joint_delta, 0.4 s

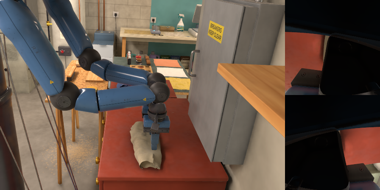R joints -8 18 80 0 -98 -82, 539 -148 955, 0 0 -100, 100 0 0, 0. L joints -29 29 62 0 -91 -61, 539 -42 955, 0 0 -100, -100 0 0, 0. Torso joints 844. Base. Camera 417 -979 1530, 7 91 -40, 100 -5 6

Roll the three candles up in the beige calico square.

R503526457500517498500 L509528449500522491500 B500500500
